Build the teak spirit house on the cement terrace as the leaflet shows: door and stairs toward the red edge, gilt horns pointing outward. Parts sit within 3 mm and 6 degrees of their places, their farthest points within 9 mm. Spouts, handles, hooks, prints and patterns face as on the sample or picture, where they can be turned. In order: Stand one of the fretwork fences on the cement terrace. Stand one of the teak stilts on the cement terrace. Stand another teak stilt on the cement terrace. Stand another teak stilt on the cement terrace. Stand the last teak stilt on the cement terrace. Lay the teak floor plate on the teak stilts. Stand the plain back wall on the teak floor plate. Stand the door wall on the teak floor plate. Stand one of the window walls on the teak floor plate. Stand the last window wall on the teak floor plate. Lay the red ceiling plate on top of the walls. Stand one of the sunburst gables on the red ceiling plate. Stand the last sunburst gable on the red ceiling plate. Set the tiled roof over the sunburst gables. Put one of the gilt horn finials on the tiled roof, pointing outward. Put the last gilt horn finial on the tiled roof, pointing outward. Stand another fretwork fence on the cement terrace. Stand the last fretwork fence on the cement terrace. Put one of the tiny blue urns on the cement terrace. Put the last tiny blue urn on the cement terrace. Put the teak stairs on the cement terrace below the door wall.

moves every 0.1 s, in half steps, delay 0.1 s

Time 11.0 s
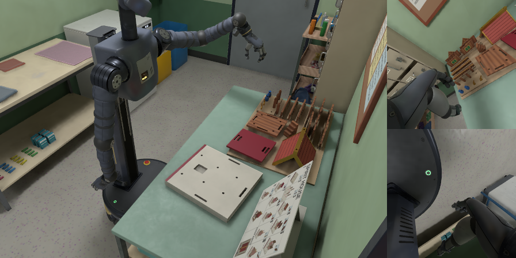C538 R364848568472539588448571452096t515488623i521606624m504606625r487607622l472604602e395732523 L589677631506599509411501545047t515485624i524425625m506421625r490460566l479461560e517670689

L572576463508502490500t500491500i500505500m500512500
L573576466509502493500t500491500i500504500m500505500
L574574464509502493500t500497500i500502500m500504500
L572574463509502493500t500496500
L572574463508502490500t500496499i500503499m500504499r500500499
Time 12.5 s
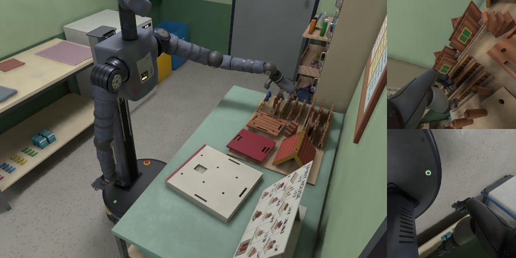C538 R364848568472539588448571452096t515488623i521606624m504606625r487607622l472604602e395732523 L637726608522594527414506550021t515471625i524435625m506435625r490459566l479461559e534683642

hold
L502506501
L502516501499500497500
L503528499
L502536501499500497500
L500532500
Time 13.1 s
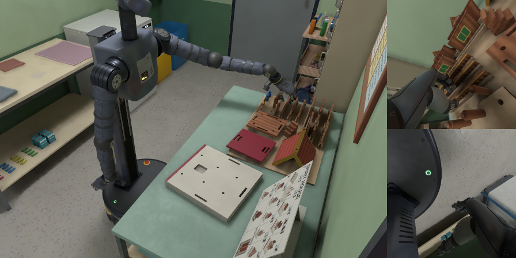C538 R364848568472539588448571452096t515488623i521606624m504606625r487607622l472604602e395732523 L637729608523594527414507550021t515471625i524435625m506435625r490459566l479461559e533684642

L500524500
hold
L500502500
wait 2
Lt500494500i500504501m500505500
hold
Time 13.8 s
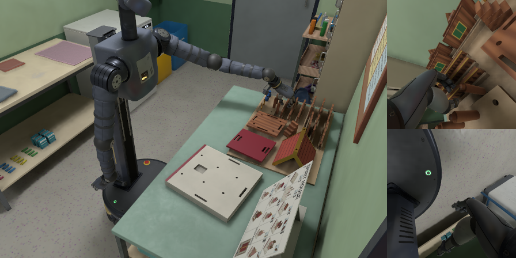C538 R364848568472539588448571452096t515488623i521606624m504606625r487607622l472604602e395732523 L637734608523594526414508550021t515471625i524435625m506435625r490459566l479461559e533686641

Li500505500m500505500
Lt500495500i500507500m500505500
Lt500495500i500507500m500505500
Lt500495500i500506500m500506500
Lt500499499i499503499m500501499
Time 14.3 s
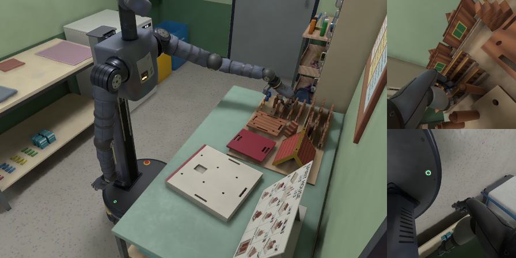C538 R364848568472539588448571452096t515488623i521606624m504606625r487607622l472604602e395732523 L637734608523594526414508550006t515464625i524443626m506443626r490459566l479461559e533686641

Lt500495498i499504498m500502498r500500499
Lt501490496i498506497m500504497r500500497l500500498
Lt501487496i499507498m500505498l501500497
Li499507498m500505498r500500497
Lr500500497l501499498
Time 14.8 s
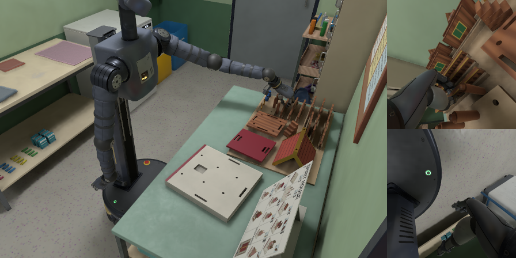C538 R364848568472539588448571452096t515488623i521606624m504606625r487607622l472604602e395732523 L637734608523594526414508550004t515463624i524444626m506444625r490459564l479461557e533686640

Lt501489496r500500497l501500498
Lr500500497l500500498
hold
Lr500499497l500500498
L500492500
L500482500r500499497l500499498
L498460499
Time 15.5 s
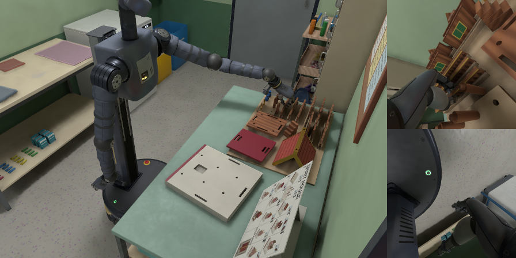C538 R364848568472539588448571452096t515488623i521606624m504606625r487607622l472604602e395732523 L637734608523594526414508550003t515462624i525444626m506444625r490459558l479460553e533686641

L496436499
L490424498500494500500r500499499l500499499
L483428494499480502500e504480512
L476434491499470502500e507482505
L469434486500468500500
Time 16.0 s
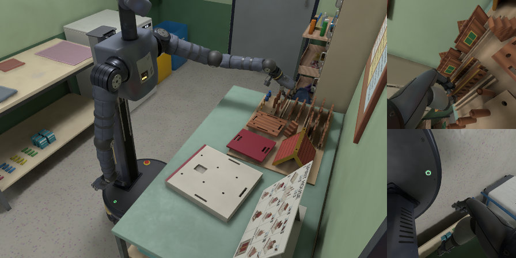C538 R364848568472539588448571452096t515488623i521606624m504606625r487607622l472604602e395732524 L635718608521594527410508544003t515463624i525445626m506444625r490458556l478459551e534682644

L464444487502466501500
L464460487501466503500
L461480485501468503500
L455494483502470501500
L456500486500476500500
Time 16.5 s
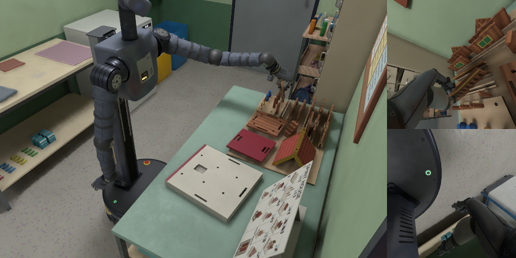C538 R364848568472539588448571452096t515488623i521606624m504606625r487607622l472604602e395732523 L625706604511594533401507514003t515463624i525445626m506444625r490458556l478458551e535680642

L467502490499484502500
L481500493501492503500
hold
L498500499
hold
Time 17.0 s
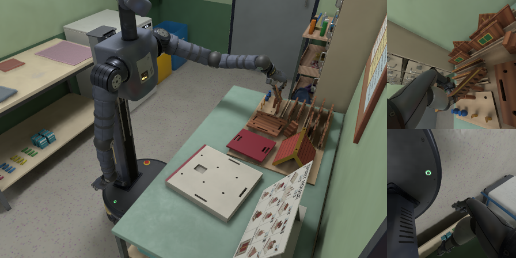C538 R364848568472539588448571452096t515488623i521606624m504606625r487607622l472604602e395732523 L618706602507594534400507501003t515463624i525445626m506444625r490458556l478458551e534683640

hold
B500500498
B500500490
Lt502489497i498507497r499499499 B500500479
L499500496 B500500467
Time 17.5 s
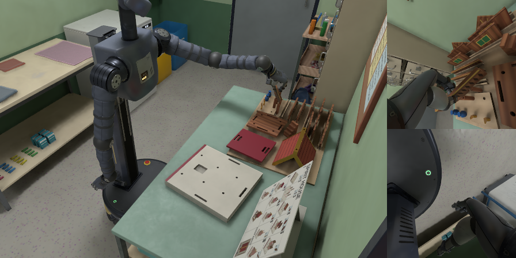C538 R364848569474539588447571453096t515488623i521606624m504606625r487607622l472604602e395732523 L618706598507594534400506503003t515463624i525445626m506444625r490458556l478458551e535683639

B500500458
L499498496 B500500449
R499500502 B500500442
B500500435
L498500498 B500500429
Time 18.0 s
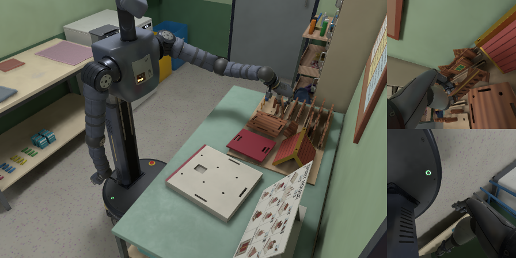C538 R361848580491539592439571464096t515488623i521606624m504606625r487607622l472604602e384732528 L616706561513594532403506521003t515463624i524445626m506444625r490457556l478458551e541682619

B500500425
B500500423
L500498500 B500500422
B500500422
B500500424
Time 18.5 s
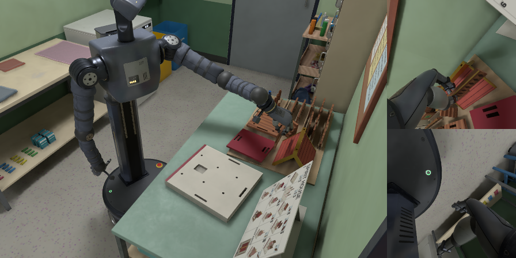C538 R360848597518539591432571483096t515488623i521606624m504606625r487607622l472604602e368732541 L599706505522594527413506549003t515463624i524445626m506444625r490457556l478458551e544682582

B500500428
B500500433
B500500440
B500500448
B500500456
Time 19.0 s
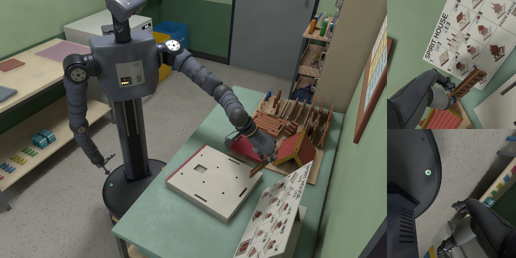C538 R364848611540539583430571501096t515488623i521606624m504606625r487607622l472604602e356732556 L571706462528594521428506569003t515463624i524445626m506444625r490457556l478458551e538682549

L502500504 B500500466
B500500476
L504500503 B500500487
R499500498 L504500503t503488496
hold
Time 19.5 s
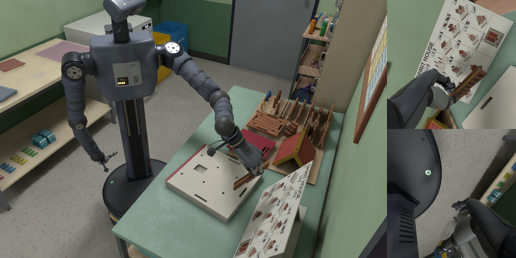C538 R366848617548539579430571508096t515488623i521606624m504606625r487607622l472604602e353732564 L558706448530594518435506576003t515463624i524445626m506444625r490457556l478458551e532683536

hold
hold
hold
L496510502500498500500
L494524506500494500500
L490544510500488500500
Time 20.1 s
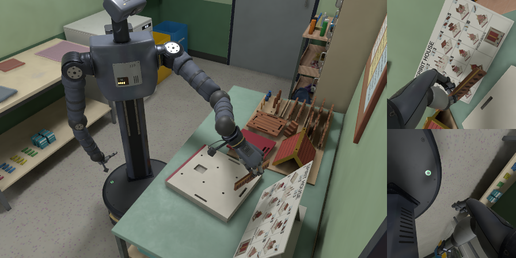C538 R366848616548539579430571508096t515488623i521606624m504606625r487607622l472604602e353732563 L558706448530594518435506576003t515463624i524445626m506444625r490457556l478458551e532683536

L486562512500484500500
L482570514500482500500
L482568512500484500500
L487550509502488499500
L489530506502492499500
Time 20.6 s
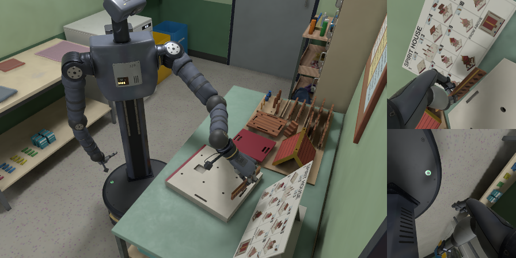C538 R366848616548539579430571508096t515488623i521606624m504606625r487607622l472604602e353732563 L555721451527594522426506567003t516463624i524445626m506444625r490457556l478458551e528691537

L495514503500496500500
hold
hold
hold
L503502496504498503500
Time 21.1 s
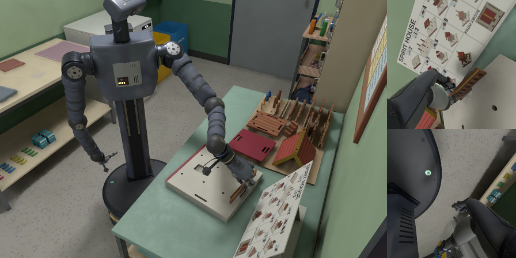C538 R366848616548539579430571508096t515488623i521606624m504606625r487607622l472604602e353732563 L553727452526594523422506563003t516463624i524445626m506444625r490457556l478458551e527692537

L504506495505494504500
L502512495
L499518498
L500518500
L501516502
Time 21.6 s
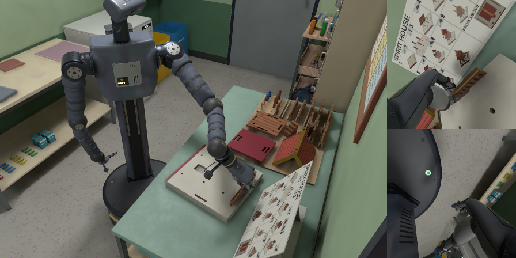C538 R366848616548539579430571508096t515488623i521606624m504606625r487607622l472604602e353732563 L553730452523594526421503561003t516463624i524445626m506444625r490457556l478458551e525692535

L501518502
L500522500
L500522500
hold
hold
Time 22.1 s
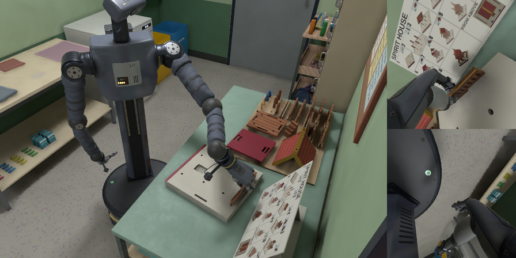C538 R366848616548539579430571508096t515488623i521606624m504606625r487607622l472604602e353732563 L553732452524594525421504561003t515463624i524445625m506444625r490457556l478458551e524693535

hold
Lt505481493i498509497m499509496r500500501
Lt506471486i497514494m499513493
L498518501t506470486i496515494m499514493
L500522500
L498528501t506471486r500500499
L499532503
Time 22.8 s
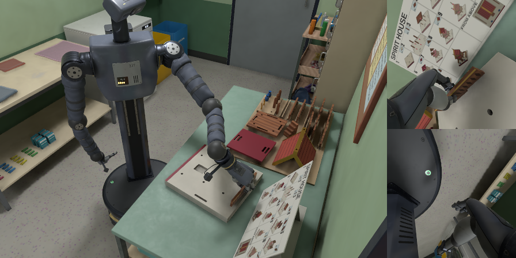C538 R366848616548539579430571508096t515488623i521606624m504606625r487607622l472604602e353732563 L553733451524594525421504561002t514461624i523445626m506444625r490457557l478458551e524693535

L501534502
L502532504
Lt505471486i498516493m499514493
L502530504
L502524504
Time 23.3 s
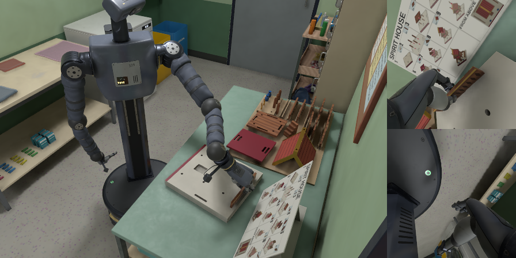C538 R366848616548539579430571508096t515488623i521606624m504606625r487607622l472604602e353732563 L553734451524594525421505561001t513461624i523445626m506444625r490457556l478458551e524693535

L502516504
hold
hold
L501512502t504478491i498512495m500511495
L501506502t501492498i499504499m500504499
L500504500500500500500t500501500i500499500m500499500
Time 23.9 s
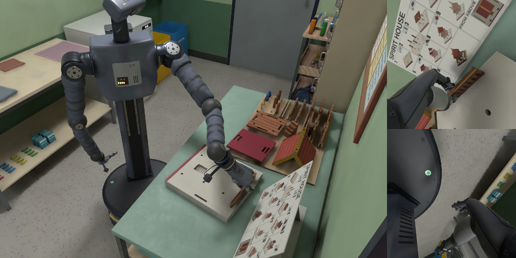C538 R366848616548539579430571508096t515488623i521606624m504606625r487607622l472604602e353733563 L553734451524594525421504561002t514462624i524445626m506444625r490457556l478458551e524693535

L500498500t500502500i499498500m499498500
L500486500t500503500i500497500m499497500
L501470502t500503500i500496500m500496500
L508448514498498501500t500512500i500488500m500488500r500500503l500501501e524484510
L516438534498494501500t501511500i500488500m501489500r500501504l501502505e537484523
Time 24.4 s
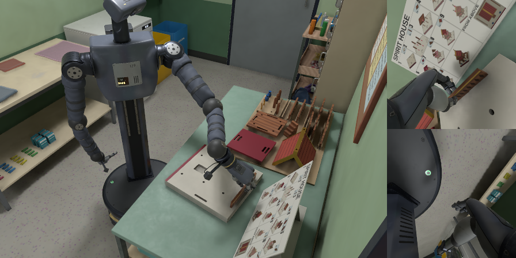C538 R366848616548539579430571508096t515488623i521606624m504606625r487607622l472604602e353733563 L553729452524594525421504561011t513466624i523441626m505440625r490457556l478458551e525692535

L530458561496486500500r500502507l500501504
L541488585494480501500l500501503
L546506595494476501500t501501500r500500503l500500502
L546512595493474499500r500500502
L543518588493478499500r500500502l501500502
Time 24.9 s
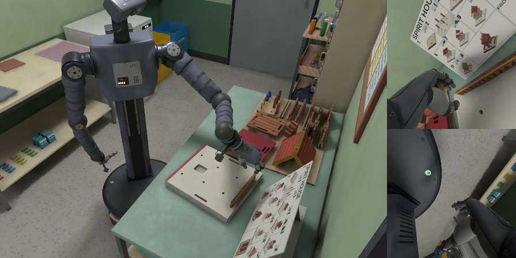C538 R366848616548539579430571508096t515488623i521606624m504606625r487607622l472604602e353732563 L562723469520595524413506549031t514476624i523430626m506430625r490459563l478460556e536694549

L538522580496482500500
L528518557498488501500r500500502l500500502
L519512535500494500500r500501501l500500502
L508506516
L502502504500498500500
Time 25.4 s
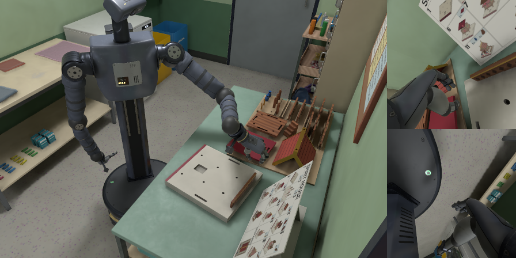C538 R366848616548539579430571508096t515488623i521606624m504606625r487607622l472604602e353732563 L571727487517596522407508535032t515477624i523430626m506430625r490459566l478460559e542697565

hold
hold
hold
R500492500e500492500 L498494501e504488503
R500480500e500480500 L498480501e504476503
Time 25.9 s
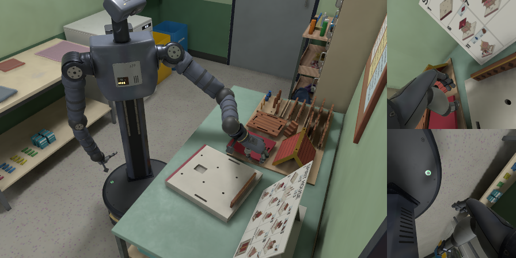C538 R366848616548539579430571508096t515488623i521606624m504606625r487607622l472604602e353732563 L571727488517596522407508535032t515477624i523430626m506430625r490460566l478460559e542697566

R500468500e500466500 L500466500e503464501
R500456500e486458491 L500456500e500460500
R500446500e471452479 L500446500e502456499
R500450500e481456485 L500452500e502458499
R500458500e496458497 L500460500e500460500
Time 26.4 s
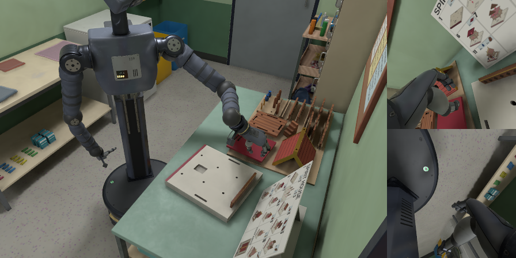C538 R366838616548539579430571508096t515488623i521606624m504606625r487607622l472604602e349723561 L571717488517596522407508535032t515477624i523430626m506430625r490460566l478460559e543687566

R500460500e501460502 L500462500e500462500
R500460500e501460502 L500460500e500460500
R500460500e501460502 L500460500e500460500
R500462500e504460503 L500462500e500460500
R499460503e503460501 L500462500e500460500
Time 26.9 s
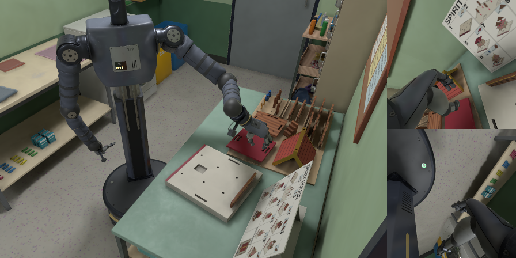C538 R366826616548539579430571508096t515488623i521606624m504606625r487607622l472604602e349712561 L571705488517596522407508535032t515477624i523430626m506430625r490460566l478460559e543676566

R501460502e504460503 L500462500e500460500
R500460500e503460501 L500460500e500460500
R500462500e506460503 L500462500e498462501
R500470500e526464518 L500470500e499464503
R500484500e526478518 L500484500e499476503
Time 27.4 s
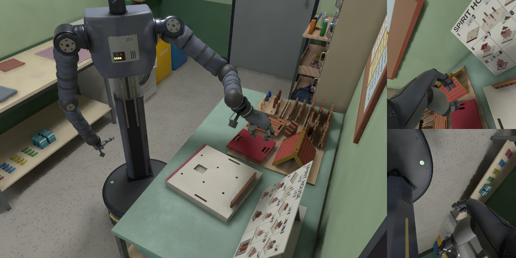C538 R366815616548539579430571508096t515488623i521606624m504606625r487607622l472604602e349701561 L571694488517596522407508535032t515477624i523430626m506430625r490460566l478460559e543665566

Re511492508
hold
R500500500
hold
hold
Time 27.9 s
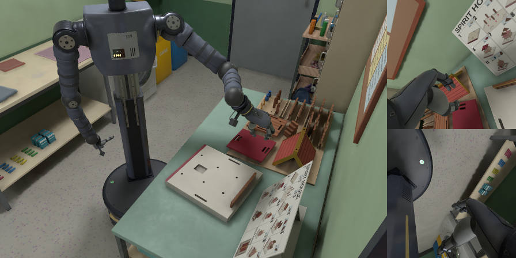C538 R366814616548539579430571508096t515488623i521606624m504606625r487607622l472604602e353698564 L571694488517596522407508535032t515477624i523430626m506430625r490460566l478460559e543662566

L506502515500498500500
L514506531497494499500
L527510556496488500500
L537514578496482500500
L543518593494480501500
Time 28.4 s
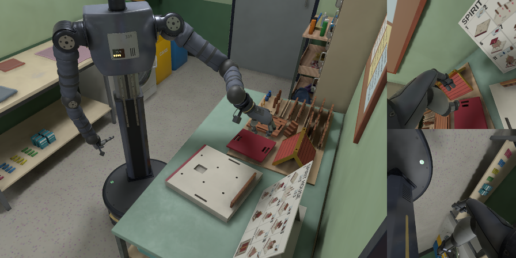C538 R366814616548539579430571508096t515488623i521606624m504606625r487607622l472604602e353698563 L575695497516596521404509528032t515477624i523430626m506430625r490460566l478460559e545662572

L545520596493478499500
L546520595493478499500
L546520595493478499500
L546520598496478500500e516458580
L546520598496478500500e514450577
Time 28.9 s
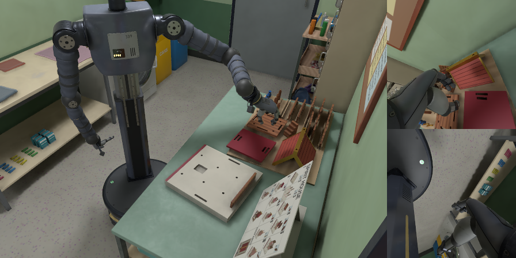C538 R366814616548539579430571508096t515488623i521606624m504606625r487607622l472604602e353698563 L587701523512598517401511507032t515477624i523430626m506430625r490460566l478460559e549657595

L546518595493478499500
L545520596493478499500
L545520596496476500500
L545520596496478500500
L546522598493478499500
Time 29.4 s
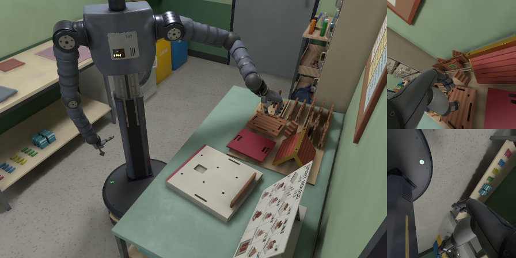C538 R366814616548539579430571508096t515488623i521606624m504606625r487607622l472604602e353698563 L599706546509599513401510488032t515477624i523430626m506430625r490460566l478460559e551645615

L545522601493478499500
L545520601495478498500
L546520598495476498500
L546520598496478500500e474512532
L545520596496478500500e478508527
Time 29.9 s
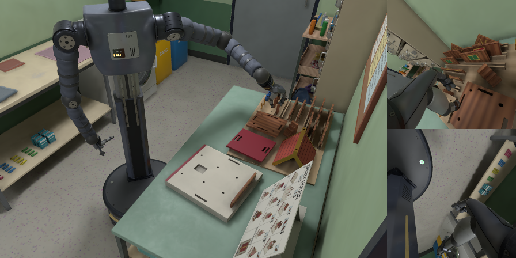C538 R366814616548539579430571508096t515488623i521606624m504606625r487607622l472604602e353698563 L612713576506600507407508464032t515477624i523430626m506430625r490460566l478460559e543649629

L543520593495478498500e482510521
L538520584495480498500e485510515
L528512562496486500500e492506506
L518508538497492499500e496500505
L508504516499496498500e498500501
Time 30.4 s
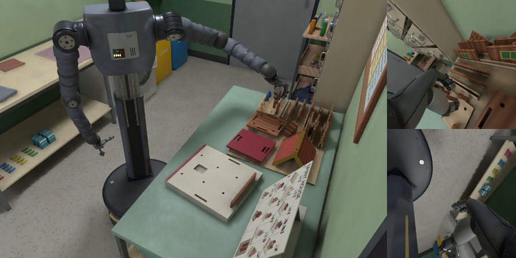C538 R366814616548539579430571508096t515488623i521606624m504606625r487607622l472604602e353698563 L622717597505600503414506449032t515477624i523430626m506430625r490460566l478460559e538651634

L502500504
hold
hold
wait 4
L501498497
hold
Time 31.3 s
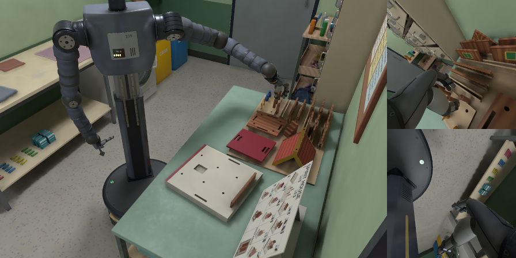C538 R366814616548539579430571508096t515488623i521606624m504606625r487607622l472604602e353698564 L623718598505600503415506448032t515477624i523430626m506430625r490460566l478460559e538651634

L500500500
hold
L500506500
L501518497500498500500
L503532496
L503544496
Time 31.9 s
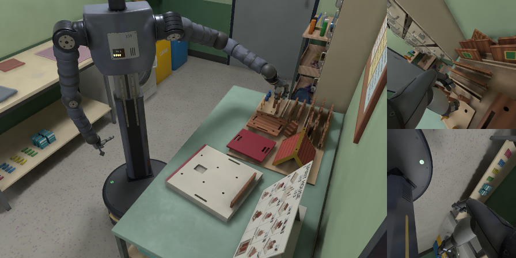C538 R366814616548539579430571508096t515488623i521606624m504606625r487607622l472604602e353698564 L623719598505600503415506448032t515477624i523430626m506430625r490460566l478460559e538652633

L501546497
L500538500
L498524501
R500500500 L498510501
hold
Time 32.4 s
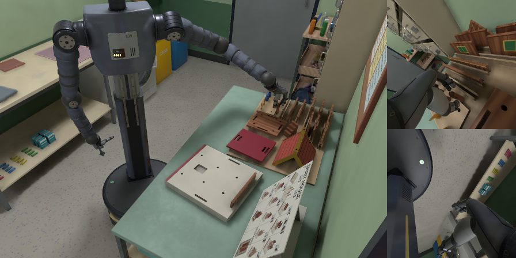C538 R366814616548539579430571508096t515488623i521606624m504606625r487607622l472604602e353698564 L624729597505600503415506447032t515477624i523430626m506430625r490460566l478460559e538656629

hold
Lt500496500i501506499m500504500
Lt500495500i501507499m500505500
Lm500505500
Lt500496500i500505500m500505500
Lt500496500m500505500
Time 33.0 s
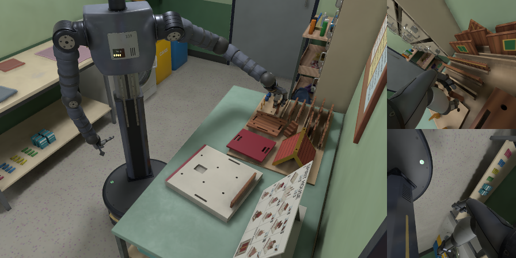C538 R366814616548539579430571508096t515488623i521606624m504606625r487607622l472604602e353698564 L624730597505600503415506447022t515472624i524436625m506434625r490460566l478460559e538656629

Lt500496500i500504500m500505500
Lt500496500i500505500m500505500
Lt500496500m500505500
Lt500496500i500505500m500505500
Lt500501500i499505500m500501500
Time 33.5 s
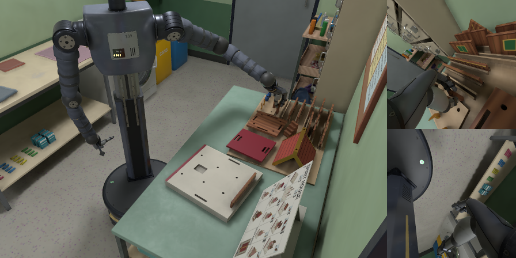C538 R366814616548539579430571508096t515488623i521606624m504606625r487607622l472604602e353698564 L624730597505600503415506447011t515467624i524442625m506441626r490460566l478460559e538656629

Lt500497499i499501500m500502499
Lt501489496i499503498m500505497r500499498l501500499
Lt501484495i499504498m500506497r500500497l501500497
Lt501486496i499505498
Lm499506497r500500497
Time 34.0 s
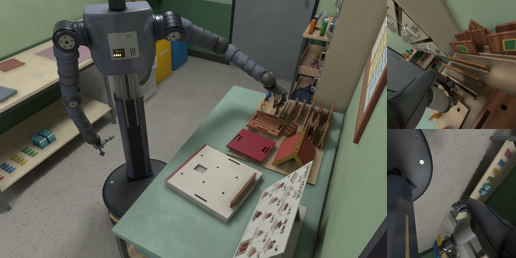C538 R366814616548539579430571508096t515488623i521606624m504606625r487607622l472604602e353698564 L624730597505600503415506447008t515466624i524444625m506443625r490460564l479460558e538656629

Lm499507497r500500497l501500498
Ll501500498
Lr500500497l500500498
Ll500500498
hold
L500498500r500499498l500499498
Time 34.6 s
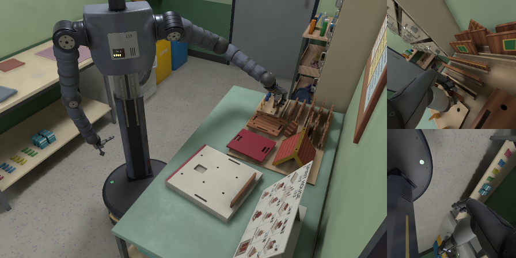C538 R366814616548539579430571508096t515488623i521606624m504606625r487607622l472604602e353698564 L624730597505600503415506447007t516465624i524443625m506443625r490460559l479460554e538656629

L500486500
L498470496
L490450485t500489497i499506498r500499498l500499499e504476516
L480440470501504502500e505472518
L467458443501510502500t500488496l500499499e505488504
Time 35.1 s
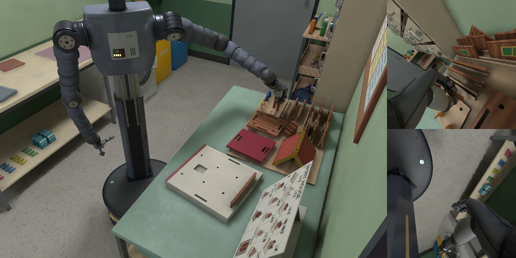C538 R366814616548539579430571508096t515488623i521606624m504606625r487607622l472604602e353698564 L622722595505600503415506448007t516466624i524444625m506443625r490459557l478459552e538653631

L452486419500514500500t500485495i498507497m500508497r499498499e505500493
L448500410500514500500e508504485
L447502408500514500500m500508496e513504477
L447500408498514501500t500487496i499506498
L448498410498514501500i499505498m500507497
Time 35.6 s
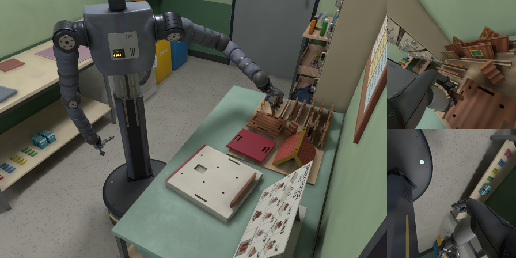C538 R366814616548539579430571508096t515488623i521606624m504606625r487607622l472604602e353698563 L609718573506600503409507459007t515465624i524444625m506443625r490457556l478458551e541652629

L448500410500516500500t500488496
L448500410500516500500
L448500410499514503500e514512454
L447500408499514503500t501486495i498506498m499508496
L447500408500514500500t501484495i498507498m499509496
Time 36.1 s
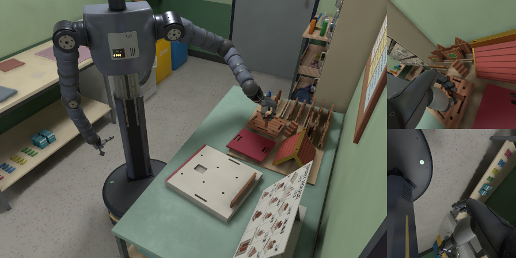C538 R366814616548539579430571508096t515488623i521606624m504606625r487607622l472604602e353698563 L596718551506600502405506470007t515466624i524444625m507442626r490457556l478458551e544656618

L445502409500516500500t501483494
L446500411498516501500i498508497
L446502411498514501500
L448502410500514500500t501486495i499507497m500508496
L448504410500516500500t500489497i499505498m500507497
